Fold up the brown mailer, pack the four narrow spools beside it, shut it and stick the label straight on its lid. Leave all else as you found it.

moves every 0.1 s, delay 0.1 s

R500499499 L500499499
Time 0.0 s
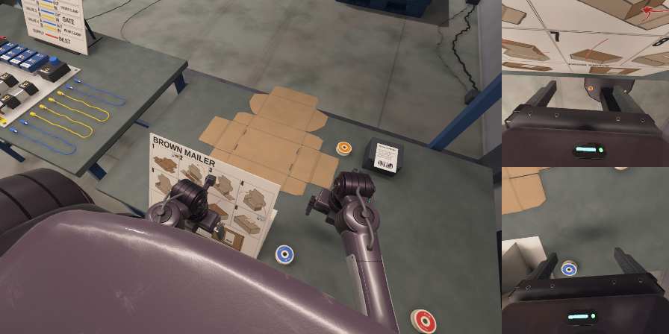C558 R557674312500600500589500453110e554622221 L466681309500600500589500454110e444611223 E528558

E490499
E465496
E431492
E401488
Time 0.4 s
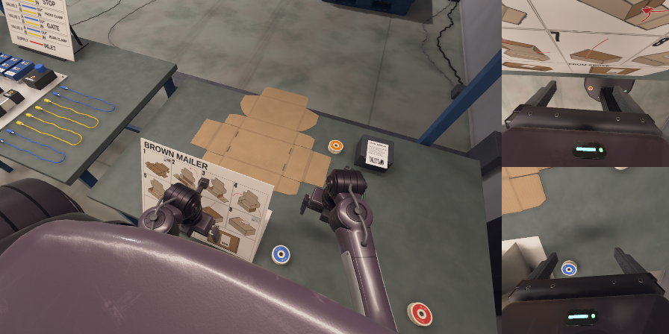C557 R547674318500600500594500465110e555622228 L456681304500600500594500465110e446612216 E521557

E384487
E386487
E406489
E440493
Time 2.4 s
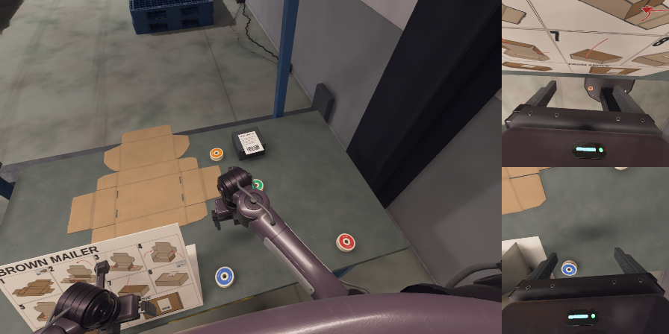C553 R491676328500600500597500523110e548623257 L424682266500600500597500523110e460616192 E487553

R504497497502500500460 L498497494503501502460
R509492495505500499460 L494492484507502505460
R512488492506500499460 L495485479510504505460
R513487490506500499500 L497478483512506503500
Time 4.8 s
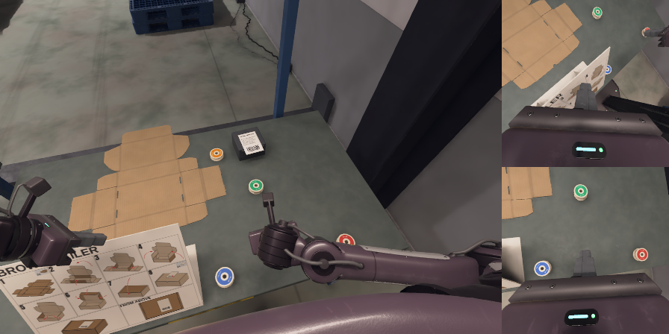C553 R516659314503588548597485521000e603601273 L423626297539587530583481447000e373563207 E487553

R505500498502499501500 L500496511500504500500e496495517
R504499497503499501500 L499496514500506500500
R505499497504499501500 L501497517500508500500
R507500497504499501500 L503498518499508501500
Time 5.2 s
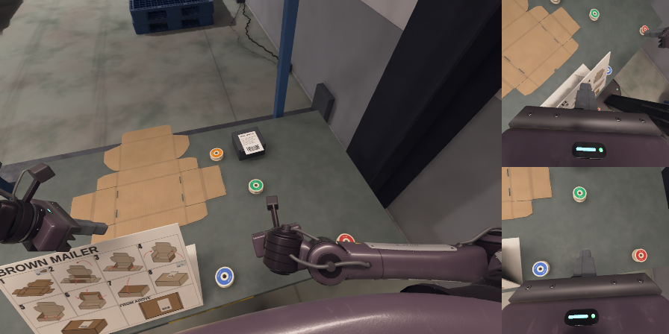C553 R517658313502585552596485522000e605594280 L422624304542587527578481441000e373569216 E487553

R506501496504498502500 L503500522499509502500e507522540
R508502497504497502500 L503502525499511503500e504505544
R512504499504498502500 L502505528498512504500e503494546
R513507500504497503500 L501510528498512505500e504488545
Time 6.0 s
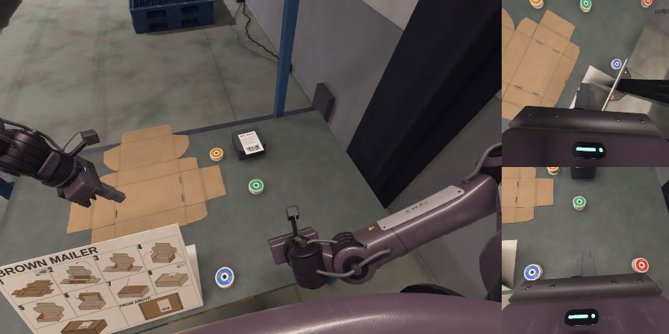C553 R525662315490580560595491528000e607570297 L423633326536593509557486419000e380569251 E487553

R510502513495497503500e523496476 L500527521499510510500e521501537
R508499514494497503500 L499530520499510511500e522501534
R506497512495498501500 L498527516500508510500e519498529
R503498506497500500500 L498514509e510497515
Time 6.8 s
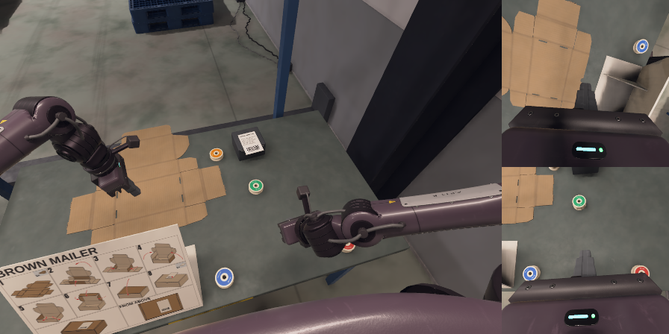C553 R529662323484584551594498533000e614568290 L421647337520598503544493411000e388568266 E487553

hold
hold
hold
R500499498
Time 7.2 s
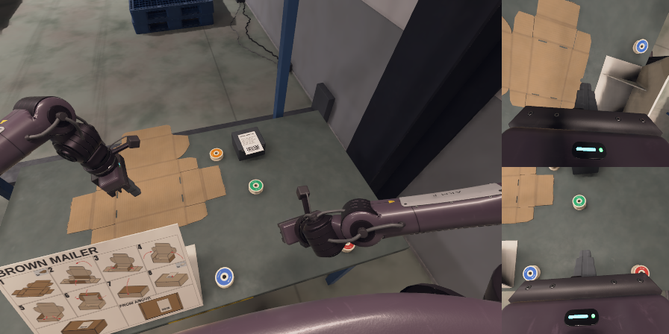C553 R529662323484584551594498533000e613568290 L421648337520598502544493411000e388568266 E487553

hold
hold
hold
R501500499 B503503500
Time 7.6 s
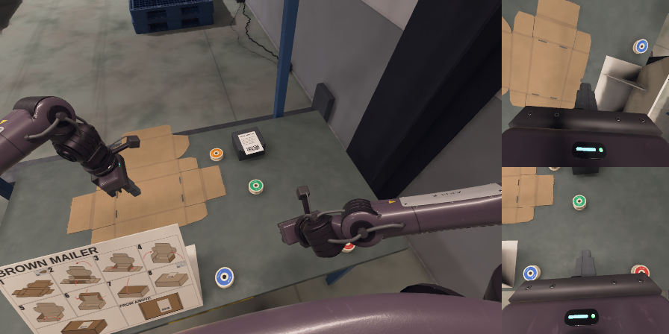C553 R529662323484584552594498533000e613568290 L422647337520598502544493411000e388568266 E487553

B509508501
B517515502
B524522503
B531528504
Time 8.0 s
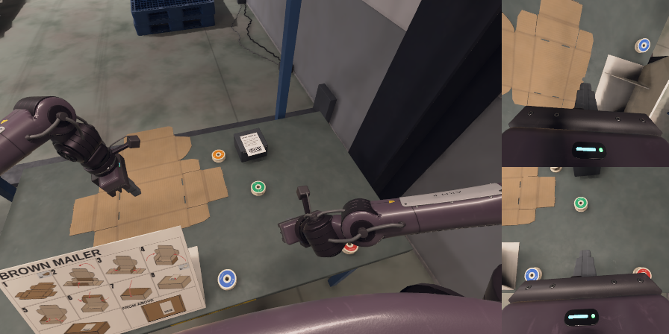C553 R528662324484584552594498533000e609568293 L421647338519598503544494410000e384568268 E487553

B537533504
B541537505
B544540505
B546541505
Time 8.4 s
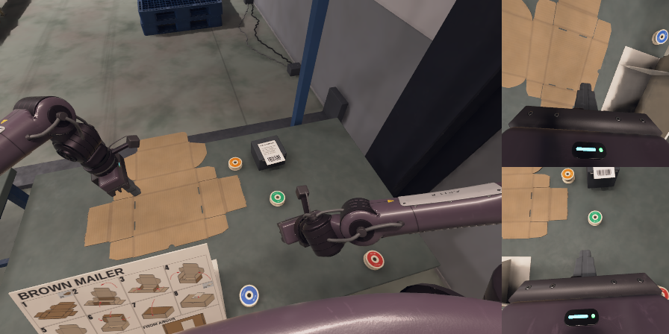C553 R528662323484584551594498533000e610568292 L421648337520598502544493411000e385568268 E487553

B547542505
B546542506
B545541506
B542538505
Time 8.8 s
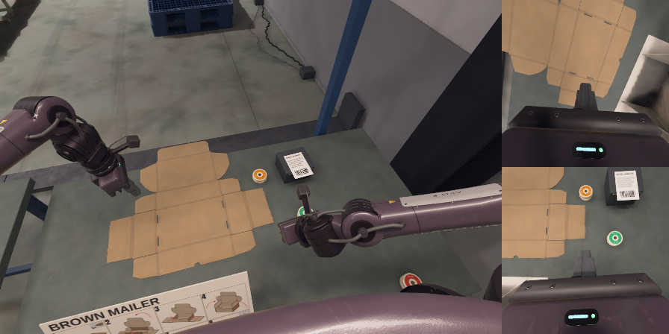C553 R529662323484584551594498533000e611568292 L422648337520598502544493411000e385568267 E487553

B538534504
B533530504
B526524503
B519517502
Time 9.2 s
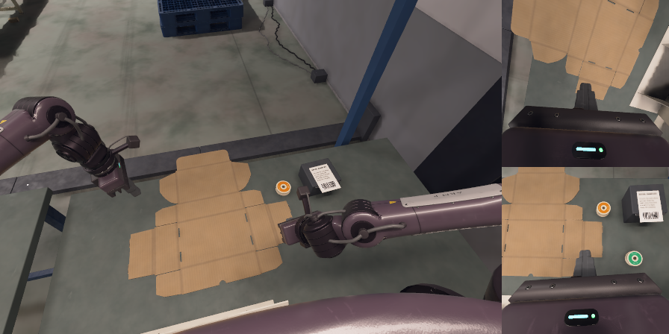C553 R529662322484584551594497533000e613568290 L422648337520598502544493411000e387568265 E487553

B512511501
hold
hold
hold
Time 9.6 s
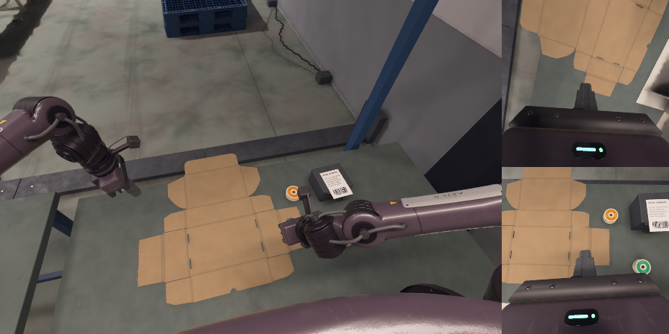C553 R529662322484584551594497533000e615568289 L422648336520598502544493411000e389568265 E487553

hold
hold
hold
hold
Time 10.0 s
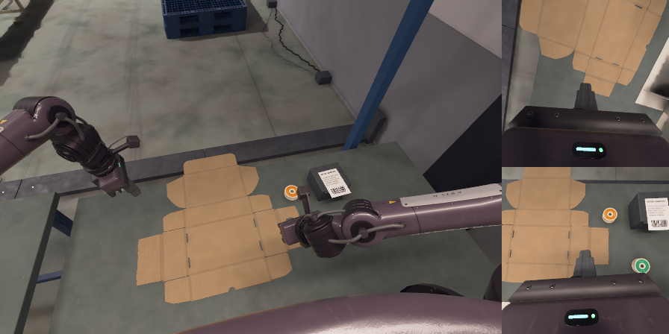C553 R529662323484584551594498533000e613568290 L421647337520598502544493411000e388568266 E487553

hold
hold
hold
hold
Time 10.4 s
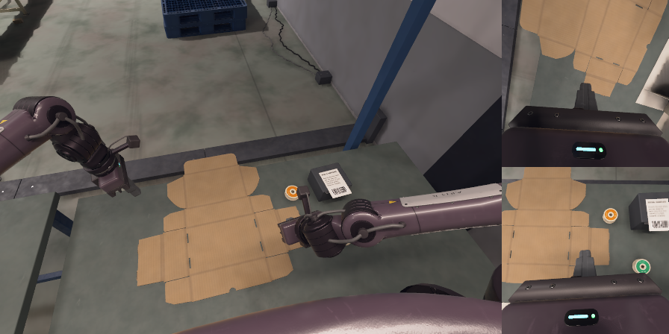C553 R529662323484584552594498533000e614568290 L422647337520598502544493411000e388568266 E487553

R500505499e499506501 L500504499e502505503
R500513499e499514501 L500512499e502513503
R500520499e499520501 L500520499e502520503
R500524499e498523502 L500524499e503523503
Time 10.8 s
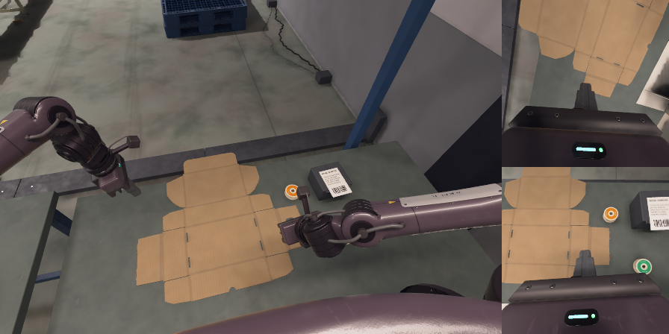C553 R529663323484584552594498533000e613569290 L422648337520598502544493411000e388569266 E487553

R500526499e498523502 L500525499e503523502
R501521498e499520501 L500520499e502520502
R501518498e500519501 L500518499e502519502
R501516499e500519501 L500516498e501519502
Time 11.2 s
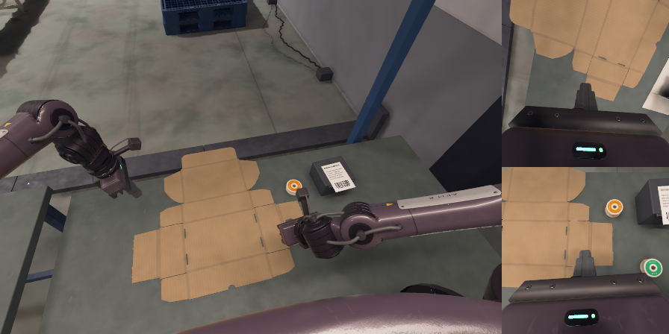C553 R529664323484584552594498533000e613570290 L422649337520598502544493411000e388570266 E487553

R500511499e501517500 L500511498e501516502
R500504499
hold
hold
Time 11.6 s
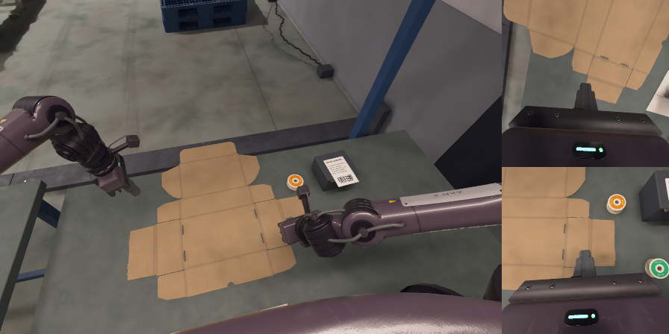C553 R529662323484584552594498533000e614568290 L421647337520598502544493411000e388567266 E487553

hold
hold
R498505513496500499500 L499514500500503503500e506500507
R498510527491500497500 L498527500500506505500e509501511
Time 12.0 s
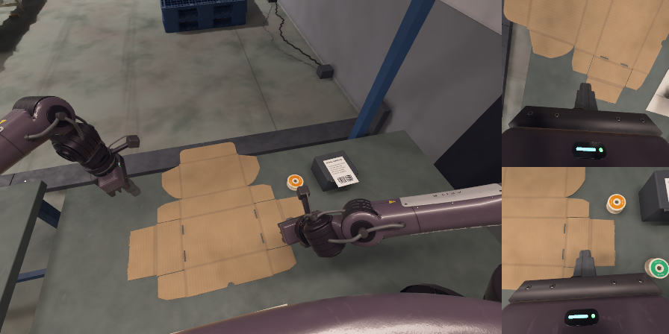C553 R529663323484585551594498533000e612568291 L421648337519598503544494410000e389568267 E487553

R498512535488501496500 L496533501500508506500e512505512
R498512539487502495500 L496536501500509507500e514509511
R497512540486502494500 L496539500500509508500
R497512540486501494500 L495540499500510508500
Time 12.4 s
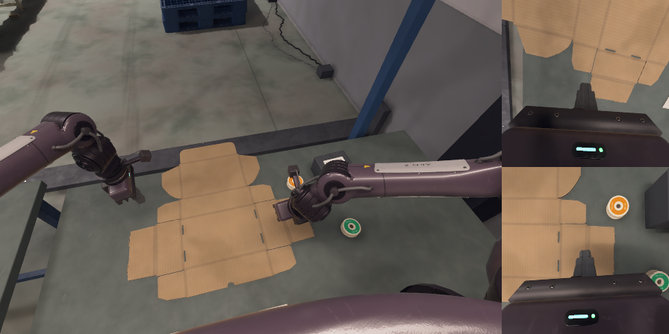C553 R527668340490593535595498532000e600571302 L420664338510600500532497405000e394571271 E487553

R497513540486501495500 L496538499500510508500
R498514540486501495500 L497537499501509507500
R498518535486501495500 L498529499501507506500
R498524526487502495500 L499516498500504504500
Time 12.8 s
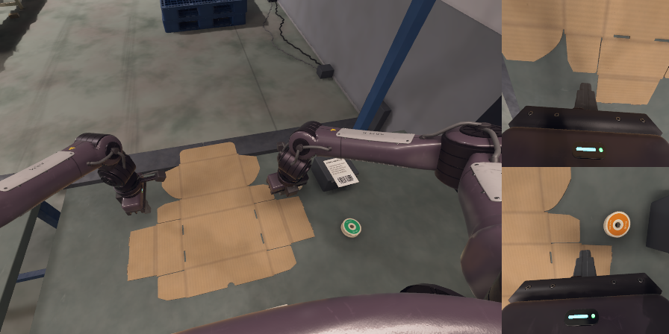C553 R526675357498599514595497531000e581575312 L418681338499600499519499402000e402577275 E487553

R500523515490501496500 L500505499
R501514506495501498500 L500501498
R502504501499501499500
R502500499 L501498498
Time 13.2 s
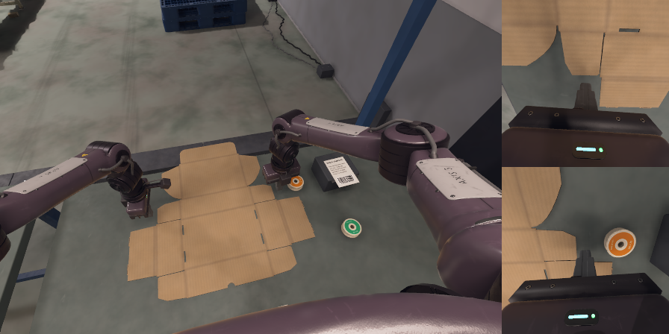C553 R526683363503600501595497530000e568578314 L418684337496600499517500401000e403578275 E487553

hold
hold
hold
hold
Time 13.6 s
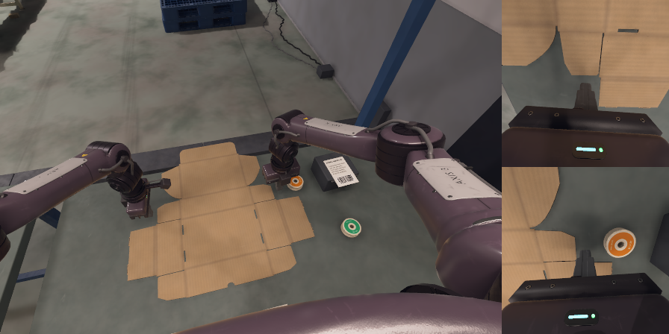C553 R526683363503600501595497530000e568578314 L418684338496600499517500401000e403578276 E487553

hold
L500498497
R500498498
hold
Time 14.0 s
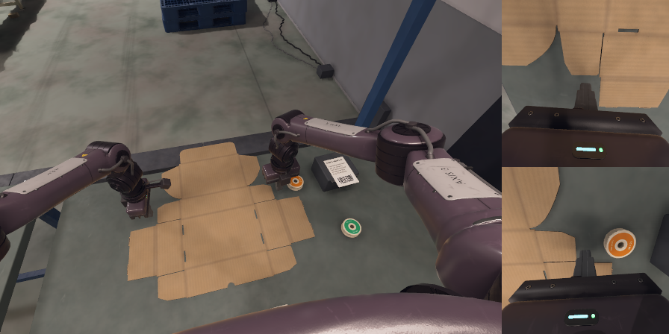C553 R526683363503600501595497530000e568578314 L418683337496600499517500401000e402578275 E487553

hold
hold
R500509499 L500508499
R499517499e482506500 L499516499
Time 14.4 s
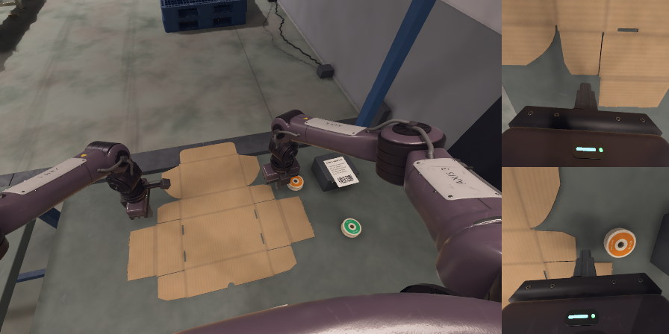C553 R526685364503600501595497530000e567579314 L418685338496600499517500401000e403578276 E487553

R497515498 L501515499
R496507498 L503508500
R495503496 L506503500
R493500496 L508500500
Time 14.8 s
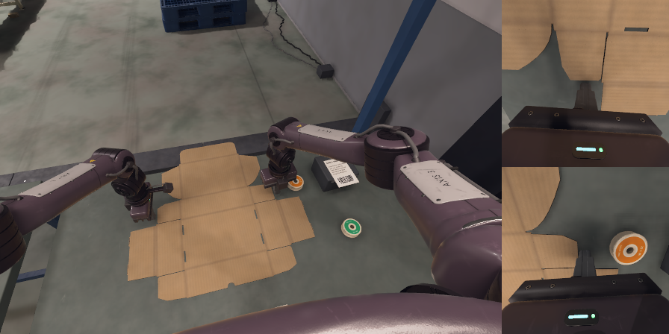C553 R524689363503600501595496530000e563581314 L419689338496600499517500401000e407581277 E487553

R492501497 L508500500
R495501498501500500500
R495500498507499503500
R495499498514499506500
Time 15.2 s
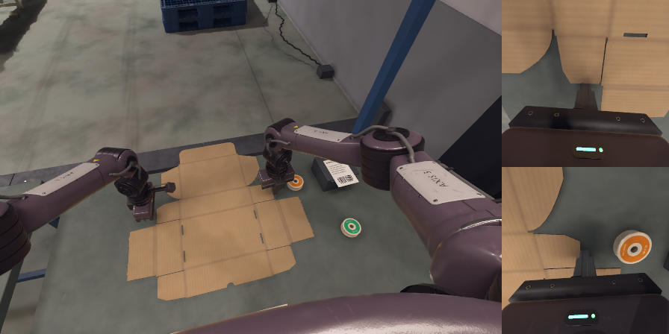C553 R523689363503600506595495530000e565581314 L420690339496600499517500401000e408581278 E487553

R496498498516500507500
R495497498515502506500
R495495497509506504500
R495491496503510502500
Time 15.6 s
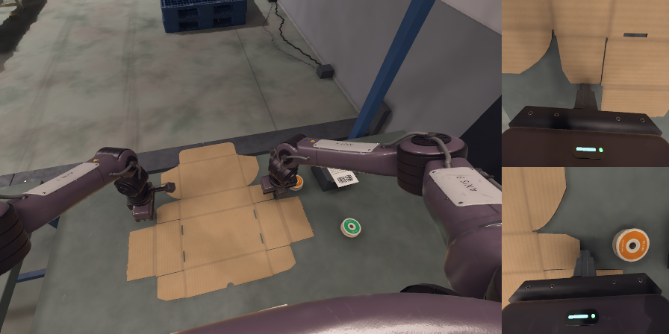C553 R522688363498597526597495524000e578581310 L419689338495600499517500401000e407581278 E487553

R492484496
R487479496500502501500
R481475495e495491506
R475474493
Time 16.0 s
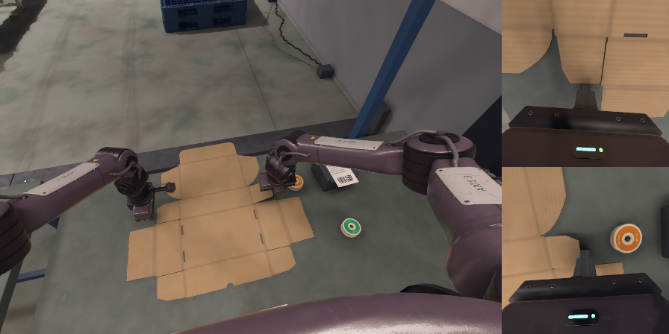C553 R520680362501596527598494518000e578579311 L419689338495600499517500401000e407581278 E487553

R467477491
R461484490
R457498489
R462507491
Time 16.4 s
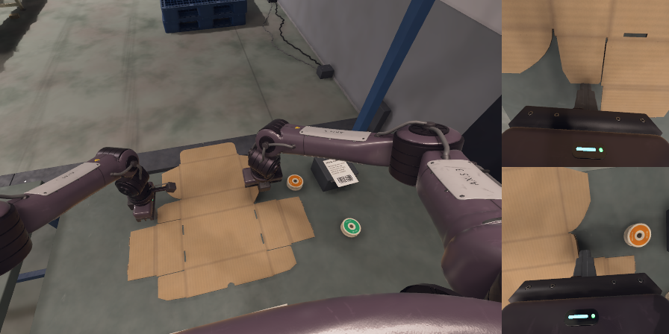C553 R505674359500596526598496518000e570579314 L420689339496600499517500401000e408581278 E487553

R466513490500500501500e467510501
R471517491e469510499
R479519494e474509497
R486519496
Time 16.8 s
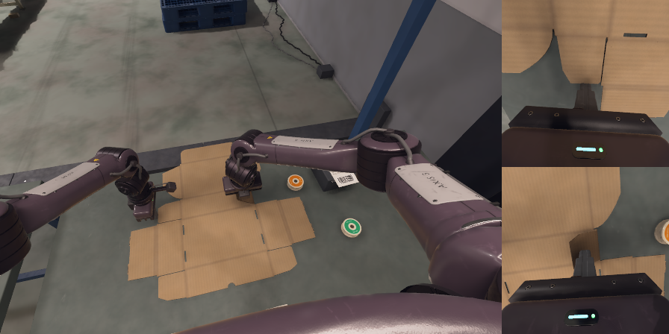C553 R492681355499597526598496518000e558583313 L421689339496600499517500401000e408581277 E487553

R493517497
R497514498
R499510499 L503501499
R500508499 L505501499501501500500
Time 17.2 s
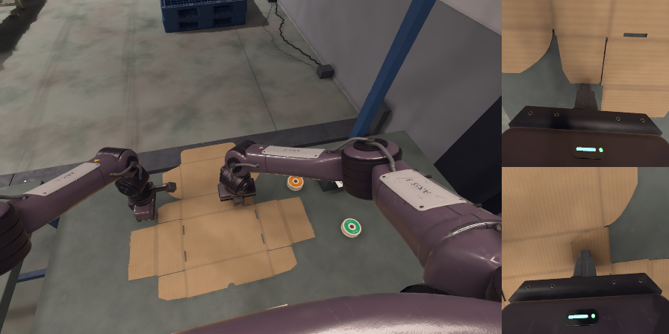C553 R490687355499596527598496518000e554586313 L420690339496600499517500401000e408581278 E487553

L505501500507501501500
L505500500514501502500
R500508499 L505499500517500502500
L505498499515499501500
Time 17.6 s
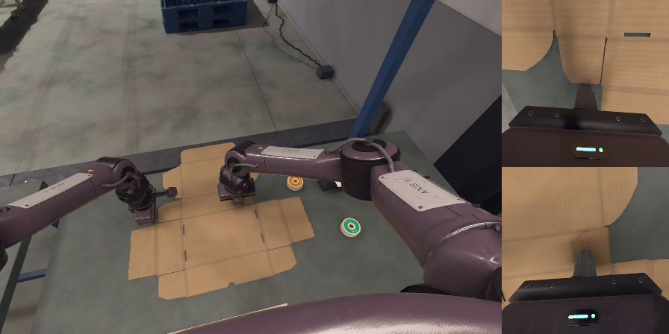C553 R490687356499596527598496518000e554586313 L421689340492598517516518403000e398581271 E487553

L505495499509494500500
L506492500503490499500
L509485502501493499500
L513479503
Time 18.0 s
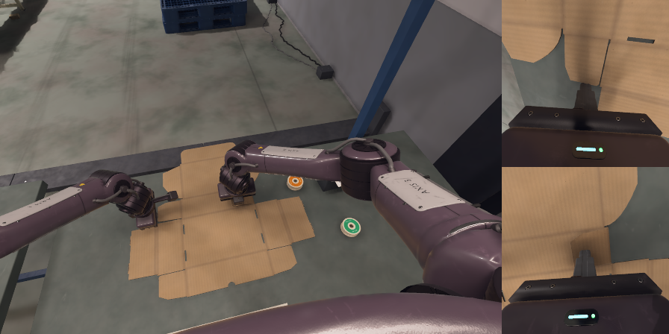C553 R490687356499596526598496518000e554586313 L421686339488596524526526407000e395581267 E487553

L519474505
L526474506
L535478508500500498500
L539484509
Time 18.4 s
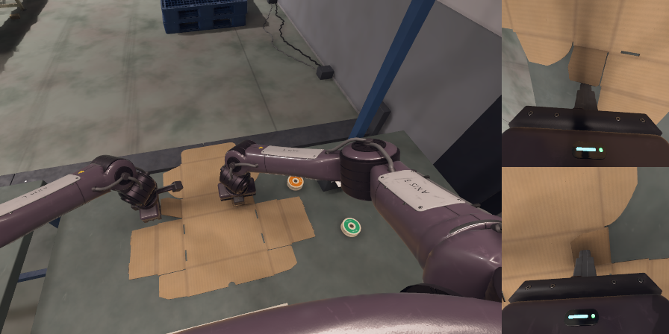C553 R490687356499596527598496518000e554586313 L430675341488596524527526407000e396579270 E487553

L541494510
L538503509
R501508499 L533514508
L527522506
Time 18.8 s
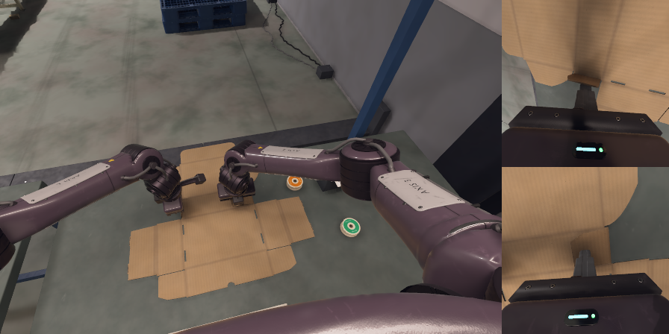C553 R489687356499596526598496518000e553586313 L446676345489597524527526407000e406582277 E487553

L517524504
L508523501
L503518501
L500514500
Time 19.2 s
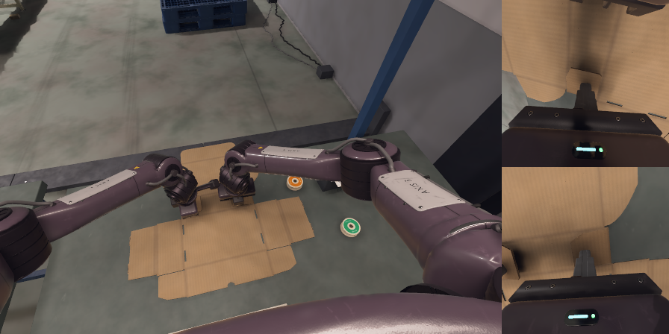C553 R489687356499596526598496518000e553586313 L451686346489597524527526407000e413587278 E487553

L499508500
R501506499 L498502499
R503496499 L495493498
R508485501 L490483497
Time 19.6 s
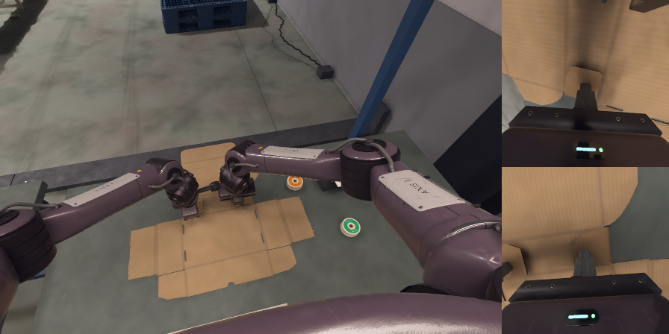C553 R490686355499597526598497518000e554585312 L450686346490597524527526407000e412587277 E487553

R519478504 L485479496
R529480504e527487505 L482481493e483488496
R532487504 L478486492
R531492506499500500500 L474491493499500500500
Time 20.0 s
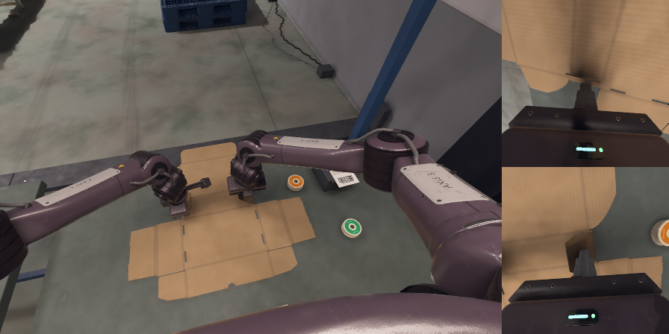C553 R501678357499596527598496518000e566581314 L442678343489596524527526407000e404582274 E487553

R534497508493500499500 L466497492493500498500
R538500506488500498500 L463500488488500496500
R533502486490499498500 L476503472490501497500
R526504463494498498500e524500493 L493505455494502499500
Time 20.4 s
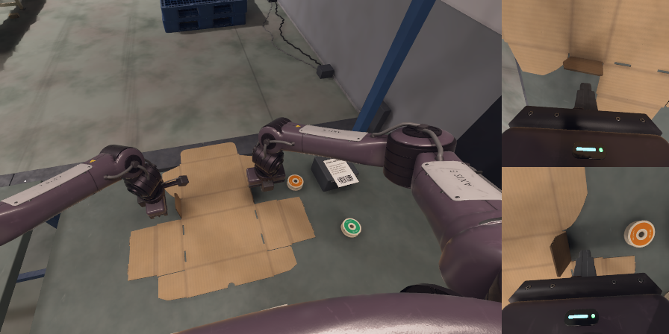C553 R516678357501599514598497519000e574579312 L429678336493599512527513405000e398579269 E487553

R523505451496498499500e527500491 L501504446496503499500
R523505451496497499500e526500489 L502504446497503499500
R522505453496497499500e524501488 L502506448497503499500
R521506454496497499500e523502487 L502507449496503499500
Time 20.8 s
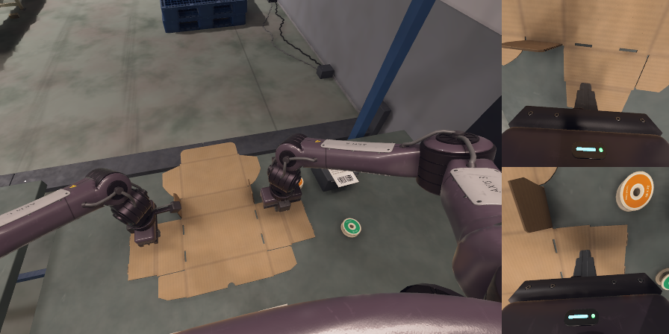C553 R525680337502600508597496523000e587579308 L430681314495600507523508403000e388580259 E487553

R522507453496497499500e523500487 L501506449496503499500
R522505453497497499500 L501505449496503500500
R522505453497497499500 L502505448496503500500
R520505456496497499500 L502504452496503499500e490496481
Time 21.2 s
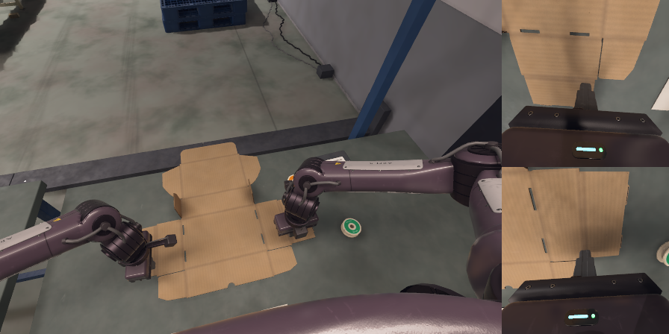C553 R535683316503600503596496528000e598578301 L430683292496600501518502402000e382579248 E487553

R512503473 L501503470e494496490
R504501491 L500501490
hold
hold
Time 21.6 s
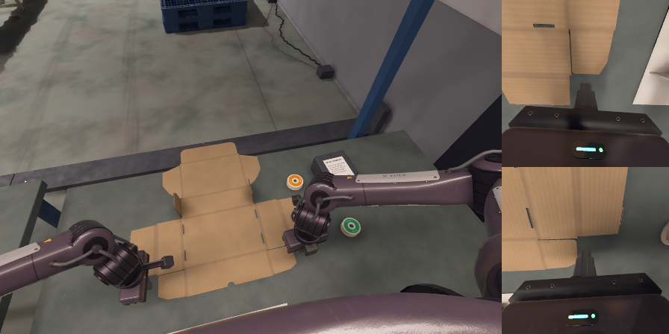C553 R538684310503600501595496529000e601578299 L430684284496600499517500401000e380578245 E487553

hold
hold
R501507498 L501508498
R501515498 L501515499
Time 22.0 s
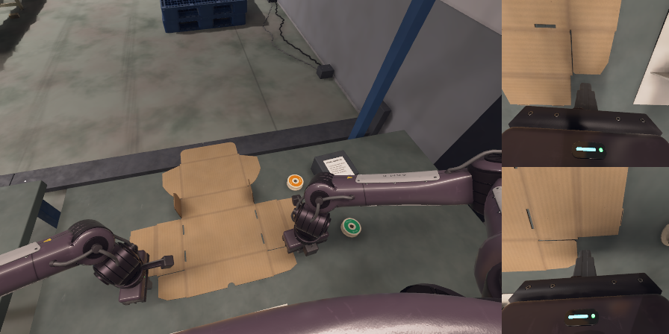C553 R538685310503600501596496529000e600579299 L431685284496600499517500401000e381579245 E487553

R499514499 L502513500500501500500
R497508499 L504508501
R494503498 L507504500
R492501497 L508501500
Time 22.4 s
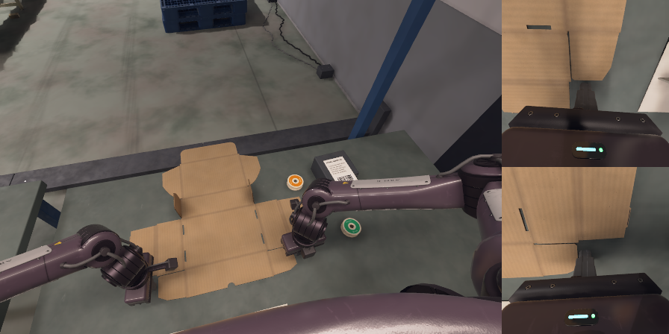C553 R537689309504600501595496530000e598581299 L432689285496600499516500401000e382581247 E487553

R492501497 L506500500
R494501498501500501500
R493500498507499504500
R493499497514499506500
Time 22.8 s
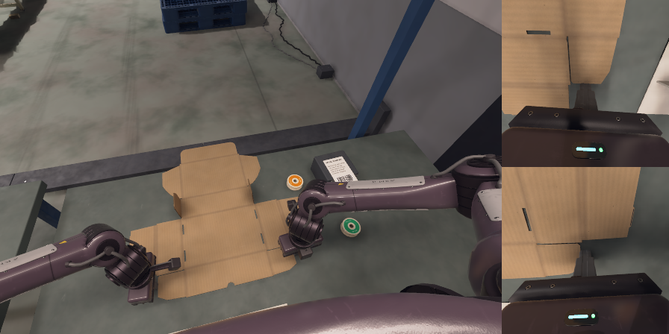C553 R536689309503600506595495530000e598582299 L433689285496600499516500401000e383582248 E487553

R493498497516500507500e515495489
R494497497514502506500e513496490
R494495497508507504500e507500493
R494491496503510503500
